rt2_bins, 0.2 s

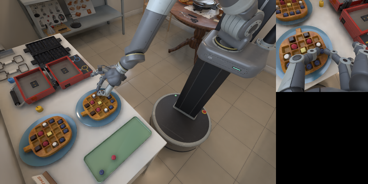R 568 -421 52, 53 -42 -73, -59 -80 3, 10, tips 0 -18 176, 30 103 172, 0 16 179, -30 102 172. Camera 823 -2 635, -51 -34 -79, -60 80 5

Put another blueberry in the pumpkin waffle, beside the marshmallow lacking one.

0 128 128 128 128 128 128 232 128 126 128 128 128 128 128 131 128 128 129 128
